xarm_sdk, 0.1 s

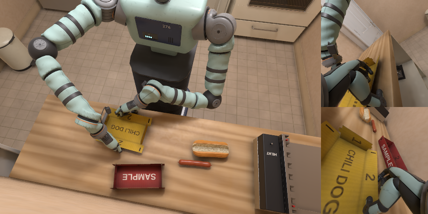R 546 -80 863, -8 -14 -99, 53 83 -16, 29, tips 13 11 90, 13 67 91, 5 37 62. L 400 -75 864, 13 -18 -98, -59 78 -22, 28, tips 13 -11 90, 13 -68 91, 5 -37 62. Camera 704 181 1703, -41 -12 -90, -27 96 -1
right.set_servo_cartesian([546.5, -80.1, 862.5, -170.9, 0.2, 147.3])
right.set_gripper_position(301)
right.move_thumb(12.6, 10.9, 90.5)
right.move_index(13.0, 67.2, 91.5)
right.move_middle(5.3, 36.9, 62.0)
left.set_servo_cartesian([400.1, -74.8, 864.4, -167.3, 0.0, -143.0])
left.set_gripper_position(300)
left.move_thumb(12.8, -11.1, 90.4)
left.move_index(13.3, -67.7, 91.2)
left.move_middle(5.3, -36.8, 62.3)

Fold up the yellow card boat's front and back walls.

right.set_servo_cartesian([537.5, -82.0, 864.4, -173.0, -0.1, 149.7])
right.set_gripper_position(300)
right.move_thumb(12.6, 10.8, 90.5)
right.move_index(13.1, 67.4, 91.6)
right.move_middle(5.3, 37.0, 62.5)
left.set_servo_cartesian([409.1, -76.1, 865.6, -172.1, -0.2, -145.3])
left.set_gripper_position(304)
left.move_thumb(13.0, -10.6, 90.2)
left.move_middle(5.3, -36.8, 63.2)
